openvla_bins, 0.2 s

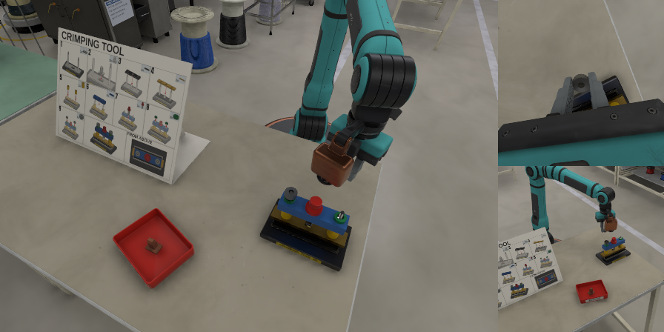R 218 11 632, -3 69 73, 71 52 -47, 24. Base. Camera 564, 3 -69 -73

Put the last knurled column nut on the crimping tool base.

124 129 109 130 82 80 0 128 128 128
